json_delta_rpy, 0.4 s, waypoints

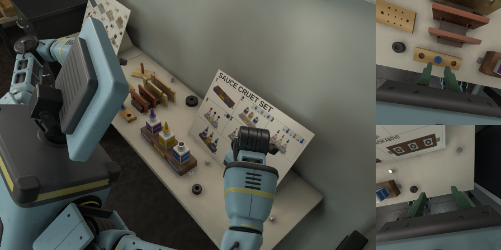R 476 -361 173, 0 1 -100, 1 -100 -1, 62. L 433 294 91, 15 0 -99, 1 -100 0, 30. Base. Camera 82 -590 897, 44 52 -73, 77 -63 1

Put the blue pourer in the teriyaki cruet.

{"right": {"position": {"x": -0.4, "y": -0.5, "z": 0.1}, "rotation": {"roll": -0.3, "pitch": 0.3, "yaw": -0.4}}, "left": {"position": {"x": 0.0, "y": 0.0, "z": -10.0}, "rotation": {"roll": 0.2, "pitch": 0.0, "yaw": 0.0}}, "base": {"forward": -0.1, "left": 0.0, "turn_left": 0.0}}
